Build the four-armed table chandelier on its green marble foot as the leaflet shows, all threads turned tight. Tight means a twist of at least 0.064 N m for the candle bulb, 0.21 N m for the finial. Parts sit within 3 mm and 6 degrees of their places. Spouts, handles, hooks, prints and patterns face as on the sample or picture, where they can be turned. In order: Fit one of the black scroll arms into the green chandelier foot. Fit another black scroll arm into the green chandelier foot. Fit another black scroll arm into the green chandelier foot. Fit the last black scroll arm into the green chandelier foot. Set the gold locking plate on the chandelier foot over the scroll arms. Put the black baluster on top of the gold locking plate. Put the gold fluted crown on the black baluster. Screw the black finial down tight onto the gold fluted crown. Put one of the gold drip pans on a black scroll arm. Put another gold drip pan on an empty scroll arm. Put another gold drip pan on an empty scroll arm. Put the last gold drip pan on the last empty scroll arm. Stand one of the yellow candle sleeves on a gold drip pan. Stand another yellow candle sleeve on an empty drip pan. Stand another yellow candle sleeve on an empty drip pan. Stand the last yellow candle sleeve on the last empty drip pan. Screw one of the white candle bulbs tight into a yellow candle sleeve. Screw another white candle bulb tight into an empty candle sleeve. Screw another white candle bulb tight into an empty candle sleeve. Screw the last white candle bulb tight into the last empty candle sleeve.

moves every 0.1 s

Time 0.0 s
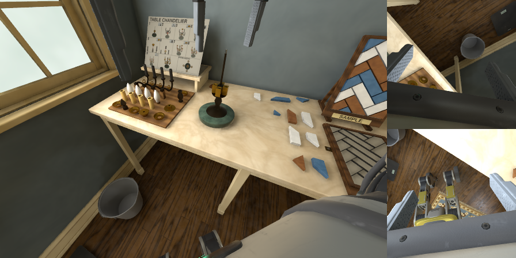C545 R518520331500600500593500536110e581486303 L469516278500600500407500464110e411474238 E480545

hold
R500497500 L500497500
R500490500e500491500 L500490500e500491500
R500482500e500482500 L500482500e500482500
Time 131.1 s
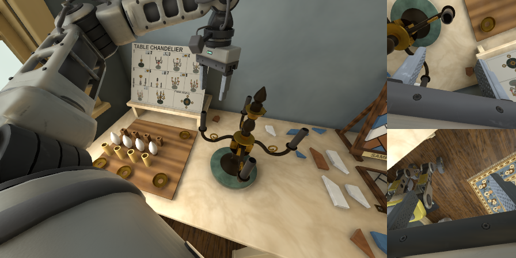C544 R612521214500600500581500442110e598499152 L514553342500600500435500576075e444513333 E536544

L483541515500481500500
L484541514500481500500
L484541515500481500500
L484542515500482500500
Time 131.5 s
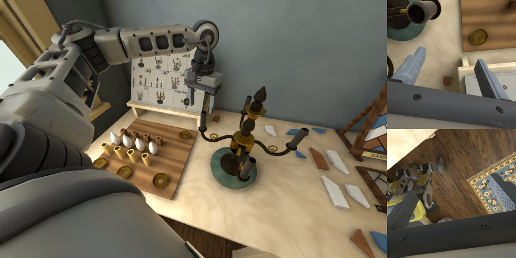C544 R612521214500600500581500442110e598499152 L507572349500600500416500554075e436521332 E536544

L483543516500482500500
L482543517500481500500
L481544517500481500500
L480545517500482500500
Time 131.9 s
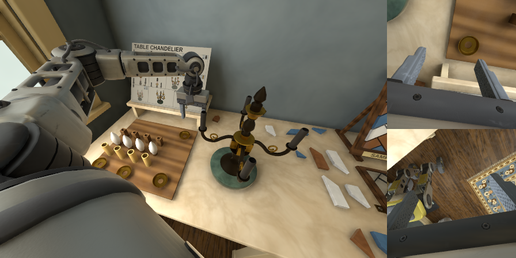C544 R612521214500600500581500442110e598499152 L499591356500600500404500527075e431529331 E536544

L480546518500483500500
L481546517500485500500
L483544515501488500500
L489534510501492500500
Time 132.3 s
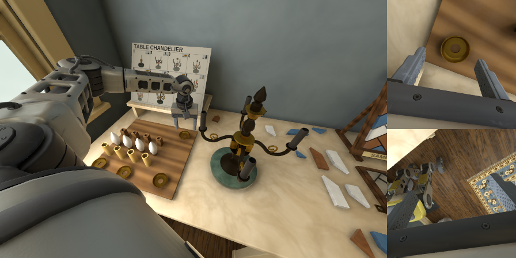C544 R612521214500600500581500442110e598499152 L490612363500600500400500504075e429536330 E536544

L495522504
L498510501500499500500
hold
L500500500
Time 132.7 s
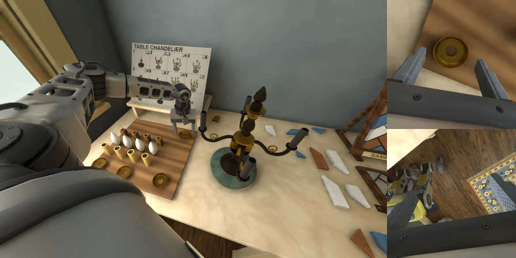C544 R612521214500600500581500442110e598499152 L489618364500600500400500501075e430538331 E536544

hold
L500501500
L501507500
L501514500
L501515500e506503502
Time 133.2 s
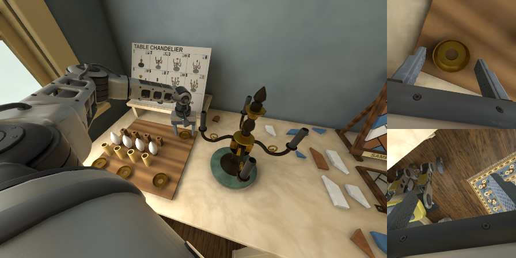C544 R612521214500600500581500442110e598499152 L489622364500600500400500501075e431539331 E536544

L500512500e504502501
L500507500e501501500
hold
hold
hold
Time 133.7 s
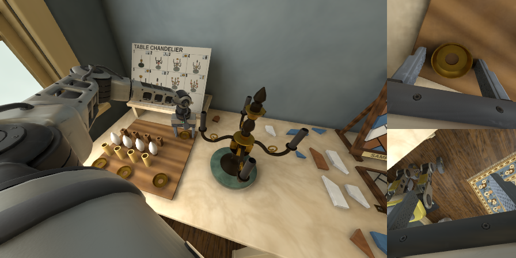C544 R612521214500600500581500442110e598500152 L489625364500600500400500501075e432540331 E536544

L500500500501500500460
L500500500501500500460
L500500501500500500460
L500500501500500500490
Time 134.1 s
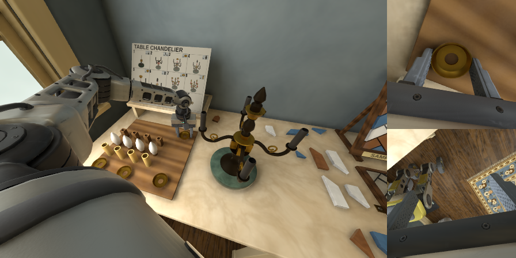C544 R612521214500600500581500442110e598500152 L489625364500600501400500501057e432540331 E536544

L500500500500500500490
L500500499500500500490
hold
hold
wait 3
